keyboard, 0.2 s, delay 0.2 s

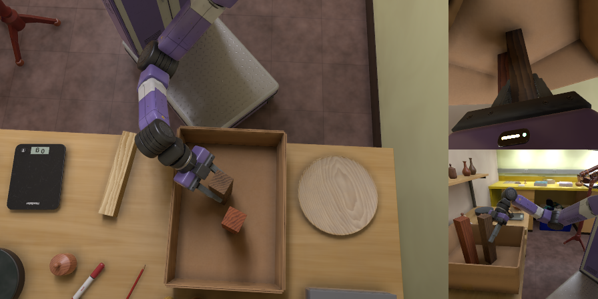R -11 1007 142, 62 69 -38, 52 1 86, 48. Camera 1925, 0 97 25, 100 1 0

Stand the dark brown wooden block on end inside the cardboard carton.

> z32
